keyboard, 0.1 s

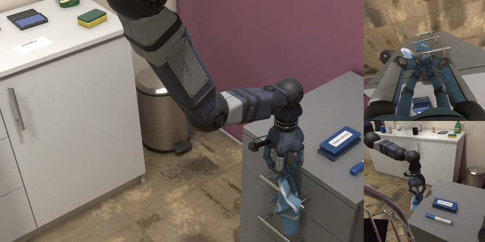R 228 935 1035, 1 100 1, 35 -1 94, 7, tips 0 -13 146, 11 -2 146, 1 9 146, -12 -1 145. Base. Camera 1615, -3 59 81, 100 5 0

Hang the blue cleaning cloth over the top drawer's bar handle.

> a6 f5 s3 x7
